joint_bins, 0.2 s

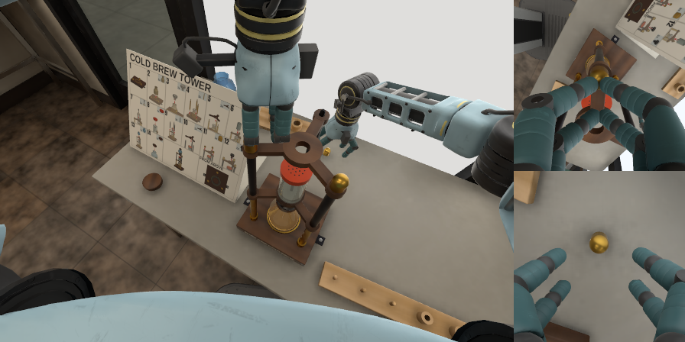R joints 81 24 -106 61 -88 69 -59, 572 -176 49, 0 1 -100, 11 -99 -1, 61, tips 19 -39 131, 19 39 131, -19 39 131, -19 -38 131. L joints 119 24 -87 109 -60 96 98, 336 21 371, 0 1 -100, 99 17 1, 1, tips 18 8 131, 19 -9 131, -19 -6 131, -19 6 131. Torso joints 674. Base. Camera 119 6 620, 52 6 -85, 11 -99 0

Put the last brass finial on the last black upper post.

128 128 128 128 128 128 128 140 128 128 128 128 128 128 128 128 128 128 128 128 128 128 128 128 128 128 128 0 128 128 128 128 128 128 128 128 128 128 128 128 128 128 128 128
